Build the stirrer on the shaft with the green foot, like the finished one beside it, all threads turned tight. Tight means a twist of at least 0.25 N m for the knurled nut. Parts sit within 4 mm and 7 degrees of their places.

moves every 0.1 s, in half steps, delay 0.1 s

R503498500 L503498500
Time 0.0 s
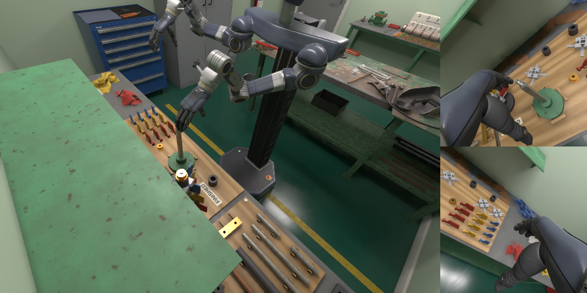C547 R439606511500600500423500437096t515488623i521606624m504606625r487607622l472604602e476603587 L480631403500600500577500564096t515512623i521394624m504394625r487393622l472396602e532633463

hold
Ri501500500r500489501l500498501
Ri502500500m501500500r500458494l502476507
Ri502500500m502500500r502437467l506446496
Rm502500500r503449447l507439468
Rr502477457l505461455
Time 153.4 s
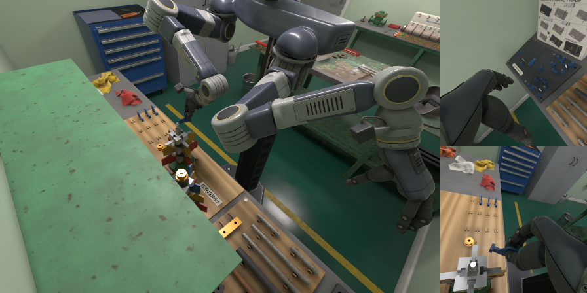C547 R476634415474596495473497596000t515539624i524554626m507554625r490542556l478542551e455552440 L587593300500600500448500585096t515512623i521394624m504394625r487393622l472396602e514581340

R502510483496450498500e505494498
R500508491498468499500e500496500
R501504498498484499500
hold
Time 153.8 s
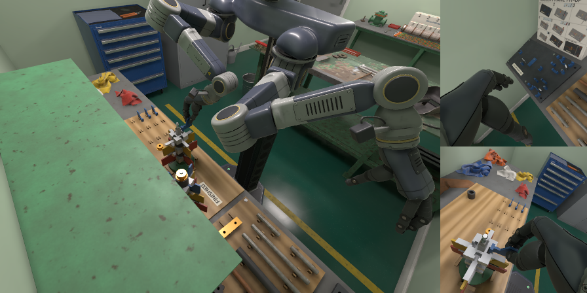C547 R477636409480597483433499574000t515539624i524554626m507554625r490542556l478542551e457550439 L587593300500600500448500585096t515512623i521394624m504394625r487393622l472396602e514581340

Rm499495498r500501500
R501498503
hold
hold
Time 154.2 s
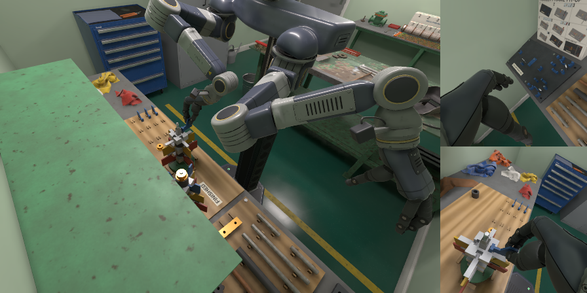C547 R477636409481597482431500572000t515539624i524554626m506555625r490543556l478542551e457550440 L587593300500600500448500585096t515512623i521394624m504394625r487393622l472396602e514581340

R500498504
R499498506
hold
hold
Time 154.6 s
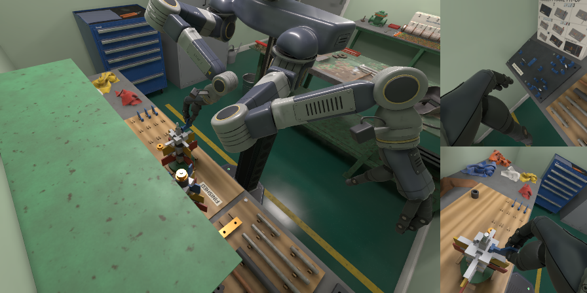C547 R477636409481597482431500572000t515539624i524554626m506555625r490543556l478542551e457550440 L587593300500600500448500585096t515512623i521394624m504394625r487393622l472396602e514581340

hold
R501504503500504504500
R501508503499506506500
R502512501
R501514503
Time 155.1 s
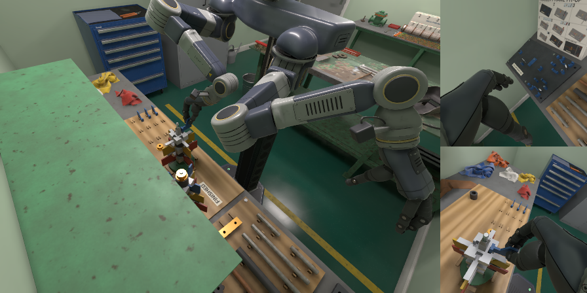C547 R477637409478596482433498574000t515539624i524554626m506555625r490543556l478542551e457551439 L587593300500600500448500585096t515512623i521394624m504394625r487393622l472396602e514581340

R500516504
R500516504
R501514503
R501512503
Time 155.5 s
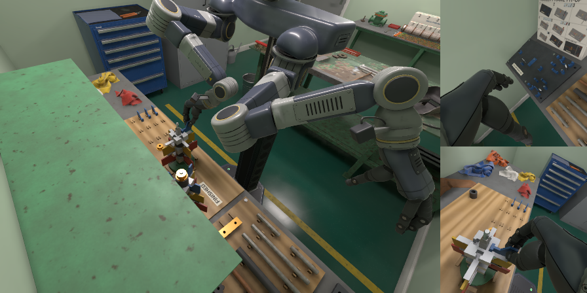C547 R477641409478596482433498574000t515539624i524554626m506555625r490543556l478542551e457554438 L587593300500600500448500585096t515512623i521394624m504394625r487393622l472396602e514581340

R501510503
R503508504
hold
R501500503
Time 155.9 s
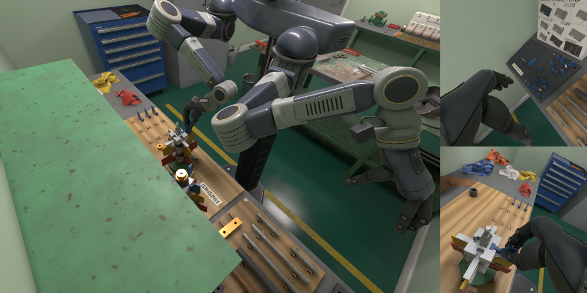C547 R477643409478596482433498574000t515539624i524554626m506555625r490543556l478542551e458556437 L587593300500600500448500585096t515512623i521394624m504394625r487393622l472396602e514581340

hold
hold
Rt502510496i499493497m500496498
R503496504t500503499i500498499m500499499
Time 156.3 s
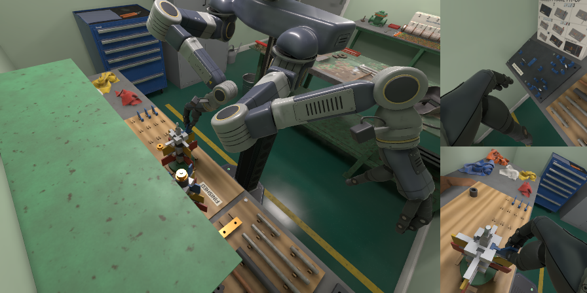C547 R477643409478596482433498574000t515539624i524554626m506555625r490543556l478542551e458556437 L587593300500600500448500585096t515512623i521394624m504394625r487393622l472396602e514581340

R502492505t500499500i500501500m500501500
R504484506t500498500i500503500m500502500
R509470513498502499500t500497500i500503500m500503500e503476508
R512460521496510498500t500496500i499504500m500504500
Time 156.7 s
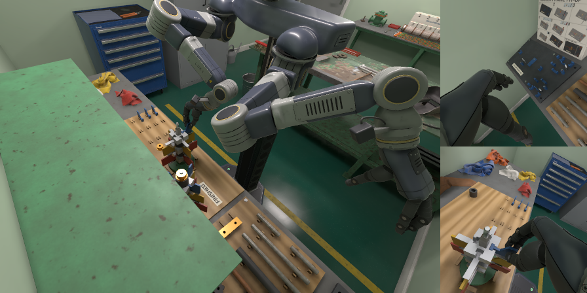C547 R477642409478596482433498574004t515537624i524555626m506556625r490543556l478542551e457555437 L587593300500600500448500585096t515512623i521394624m504394625r487393622l472396602e514581340

R510470543493532492500t500492500i499510500m500509500r500498503l500498504
R508490562488556488500r500497504l500499503e459494542
R503510571485568486500i500506500r500498506l501498506e452500552
R498522572483570485500l501499503e446508565
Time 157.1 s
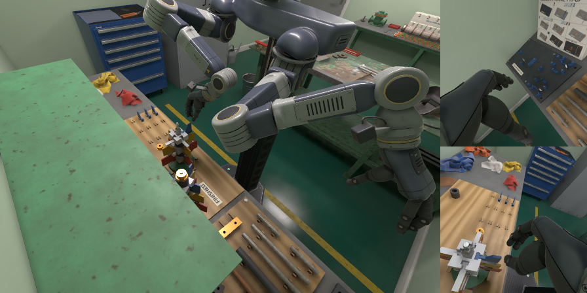C547 R479636417479596482452506587019t515530624i523564625m506564625r490541559l478540553e453551443 L587593300500600500448500585096t515512623i521394624m504394625r487393622l472396602e514581340

R496530572483568485500l500500502e443514575
R494536571481568489500r500500502l500500502e447516581
R491542569480568490500r500500502e452516588
R490546566480568490500r500500502e457518597
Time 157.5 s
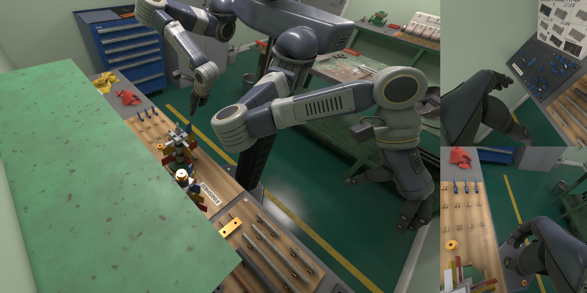C547 R478642432479596480503521598023t515528624i523566625m506566625r490540563l478540557e441553458 L587593300500600500448500585096t515512623i521394624m504394625r487393622l472396602e514581340

R487548563482570491500r500500502l501500502e464520600
R484550561481570493500r500500502e473520605
R483550558480568495500e479520610
R483548554479568497500e489518608
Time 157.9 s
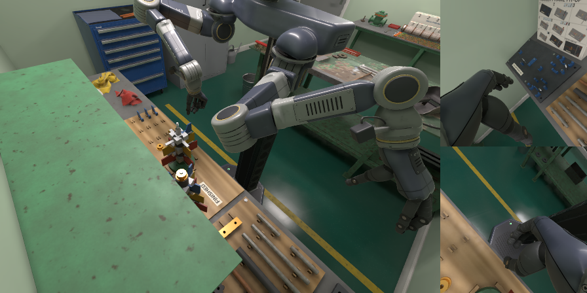C547 R474653445474594479552533579023t515528624i523566625m506566625r490540566l479539559e433557480 L587593300500600500448500585096t515512623i521394624m504394625r487393622l472396602e514581340

R483546549481570497500
R481544544482570500500
R480542541482570500500
R477540538484570501500
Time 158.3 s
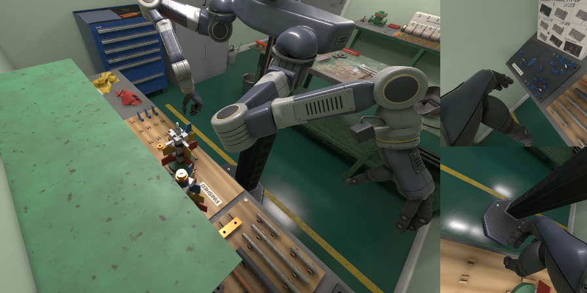C547 R470663456464592481584540537023t515528624i523566625m506566625r490540566l479539560e432561503 L587593300500600500448500585096t515512623i521394624m504394625r487393622l472396602e514581340

R473536533484570501500e535546611
R468532529484570501500e545550609
R465530525486572502500
R460526523487572500500
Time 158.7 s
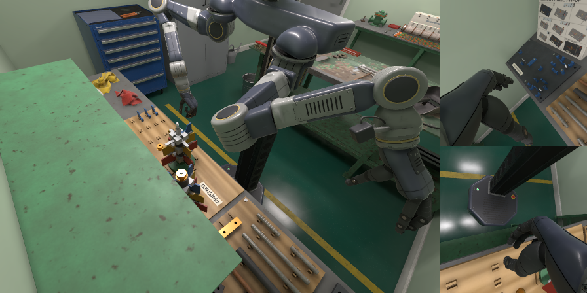C547 R464671462457590490590542490023t515528624i523566625m506566625r490540566l479539560e438570527 L587593300500600500448500585096t515512623i521394624m504394625r487393622l472396602e514581340

R455522518487572500500
R449520513487572500500
R446516511485570499500
R439512510485570499500
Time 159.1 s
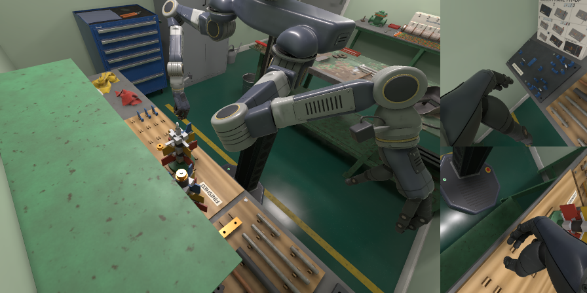C547 R453677467457590507567537436023t515528624i523566625m506566625r490540566l479539560e450579543 L587593300500600500448500585096t515512623i521394624m504394625r487393622l472396602e514581340

R434508512485572499500
R429506512486572497500
R425502512485570495500
R420500514485570495500
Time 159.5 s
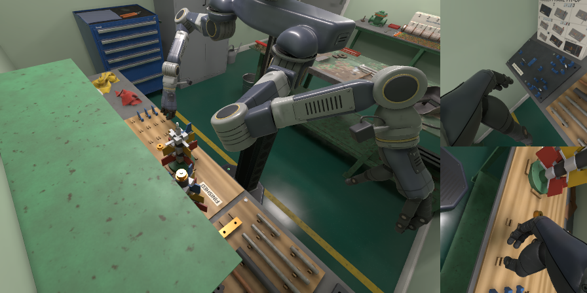C547 R439679470465592518524527407023t515528624i523566625m506566625r490540566l479539560e462589552 L587593300500600500448500585096t515512623i521394624m504394625r487393622l472396602e514581340

R414496516484570492500
R412494517480568490500
R408492520478566489500
R407490521477566489500
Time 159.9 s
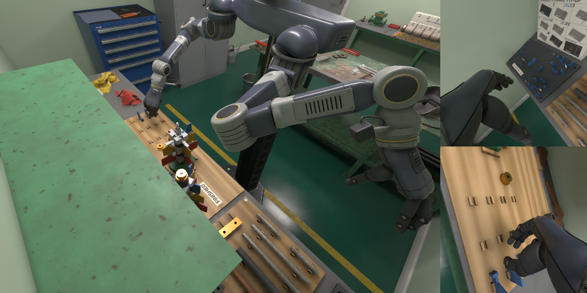C547 R421679473483596520474515405023t515528624i523566625m506566625r490540566l479539560e468599552 L587593300501600500448500585096t515512623i521394624m504394625r487393622l472396602e514581341

R411488523474562489500
R417490524473556491500e499524488
R439492519480542495500
R463494513487526498500
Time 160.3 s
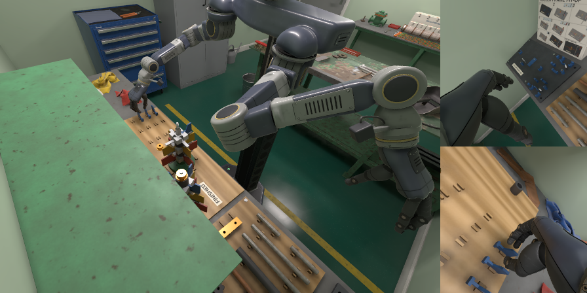C547 R404677476497600508438505422023t515528624i523566625m506566625r490540566l479539560e469605550 L587593300501600500448500585096t515512623i521394624m504394625r487393622l472396602e514581340

R484496506
R497498501497502501500
hold
R502500501
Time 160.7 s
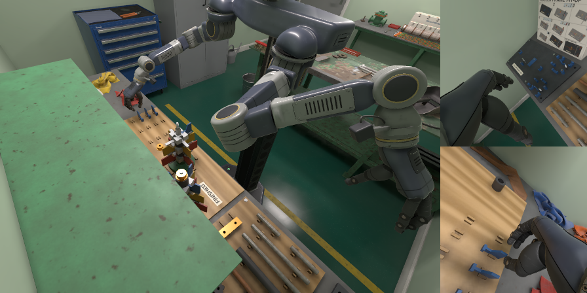C547 R396676478500600500426500433023t515528624i523566625m506566625r490540566l479539560e469607549 L587593300501600500448500585096t515512623i521394624m504394625r487393622l472396602e514581340

R502502501502500501500t500504500i500495500m500496500
R503514499t500505500
R504528497i500494500m500496500
R503536499t500504500i500494500m500495500
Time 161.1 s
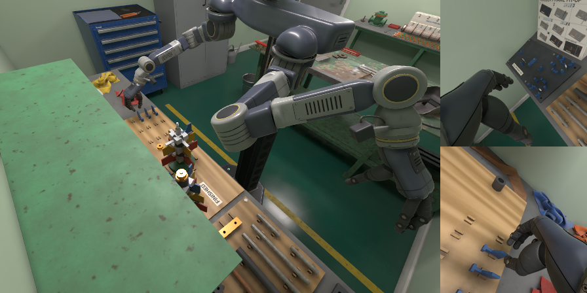C547 R396677478500600500425500433019t515530624i524563626m506564625r490540566l479539560e469608549 L587593300501600500448500585096t515512623i521394624m504394625r487393622l472396602e514581340

R503536499t500504500i500494500
R502528501t500504500i500494500m500495500
R504520502t500504500i500494500m500495500
Rt500504500i500495499m500495500
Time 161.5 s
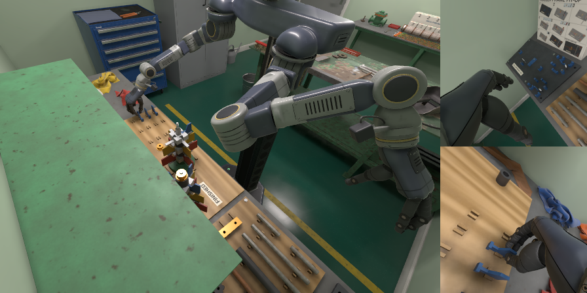C547 R396685477500600500426500433006t515536624i524555626m506558625r490540566l479539560e470611546 L587593300501600500448500585096t515512623i521394624m504394625r487393622l472396602e514581340

Rt499500500i500499499m500495500
R502500501t500503499i499496499m500499500
Rt501510497i499494498m500498498r500500498l500500499
Rt502515495i498492498m500496497r500500497l500500497
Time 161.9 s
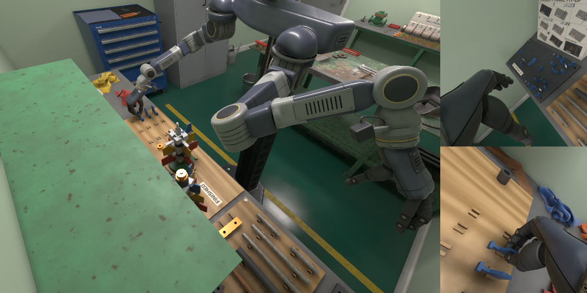C547 R396687477500600500426500433003t515536625i524553626m506553626r490540566l479539560e470612546 L587593300500600500448500585096t515512623i521394624m504394625r487393622l472396602e514581340

Rt502516494i498492497m499495497
Ri497491496m499494497r500500497l501500497
R502498501r500500497
R502494501l501501498
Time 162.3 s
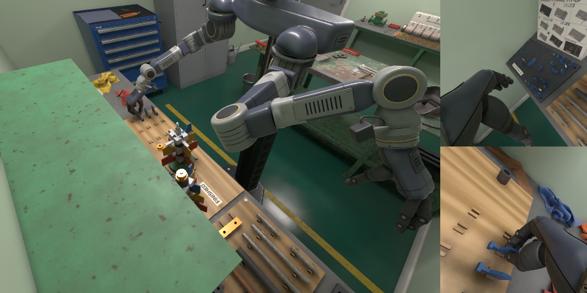C547 R396687477500600500426500433000t515538624i524553626m506554625r490540563l479539557e470612546 L587593300501600500448500585096t515512623i521394624m504394625r487393622l472396602e514581340

R502486501i498490497r500500497l500500498
R505470498500496500500e493482510
R513454491502488501500r500501497l500500498e490470515
R533434474502470501500
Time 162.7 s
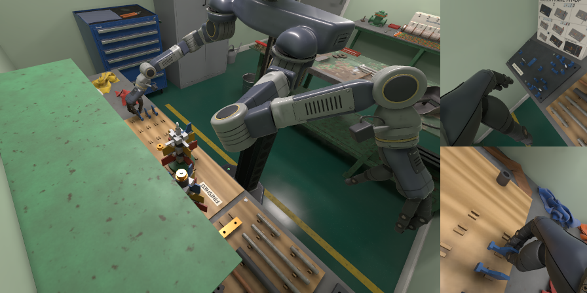C547 R397684477500600500426500432000t515538624i524552626m506554625r490540560l479540554e469610547 L587593300501600500448500585096t515512623i521394624m504394625r487393622l472396602e514581340

R552418458502452501500
R560414449501444503500r500501498l500501499
R560416445501440503500
R560420445500438500500
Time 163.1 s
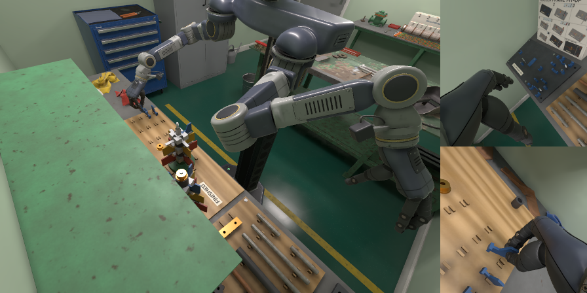C547 R406668469498600502450500413000t515538624i524552626m506554625r490541557l479540552e467601551 L587593300501600500448500585096t515512623i521394624m504394625r487393622l472396602e514581340

R560420445501436498500r499501499l500501499e460462487
R559420442501436498500e452464479
R558420441499436497500e448466470
R558422441499434497500
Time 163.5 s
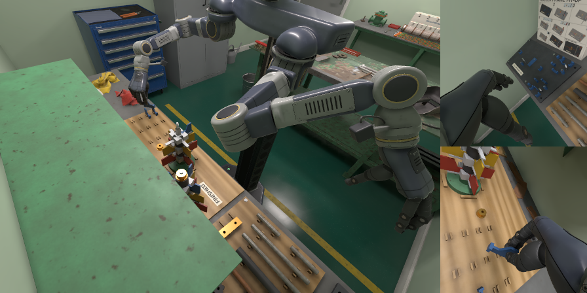C547 R419651457497600502495501400000t515538624i524552626m506554625r490542556l478542551e459593548 L587593300501600500448500585096t515512623i521394624m504394625r487393622l472396602e514581340

R558424441499434497500
R559430440500434496500
R558434437500434496500e433470423
R562442432499434497500e436468413
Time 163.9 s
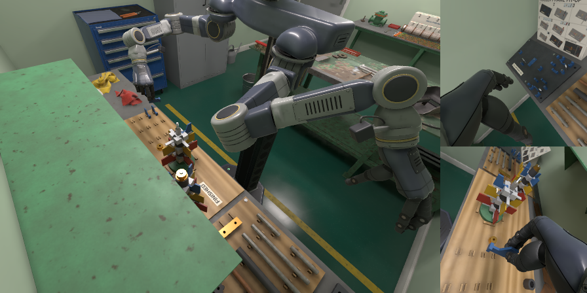C547 R431635445498600500543501410000t515538624i524552626m506554625r490542556l478542551e447588538 L587593300501600500448500585096t515512623i521394624m504394625r487393622l472396602e514581340

R567452431499434497500e441474402
R573462429499434497500e448484388
R575472428498436499500e458488381
R579484425498438499500e469492378
